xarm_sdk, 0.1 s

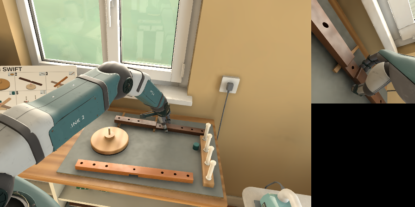R 802 -60 31, 8 -28 -96, 96 28 0, 49, tips 15 15 124, 24 79 125, 6 79 125. Base. Camera -17 -309 706, 79 30 -54, 40 -91 7
arm.set_servo_cartesian([802.1, -60.5, 31.1, -179.9, 16.7, 106.4])
arm.set_gripper_position(437)
arm.move_thumb(15.1, 14.6, 124.3)
arm.move_index(23.7, 79.1, 125.3)
arm.move_middle(6.0, 78.8, 125.2)
base.move(0.0, 0.0, 0.0)

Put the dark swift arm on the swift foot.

arm.set_servo_cartesian([802.1, -60.5, 31.2, -179.9, 16.8, 106.4])
arm.set_gripper_position(351)
arm.move_thumb(15.1, 19.6, 124.3)
arm.move_index(23.7, 74.1, 125.3)
arm.move_middle(6.0, 73.8, 125.2)
base.move(0.1, 0.0, 0.0)
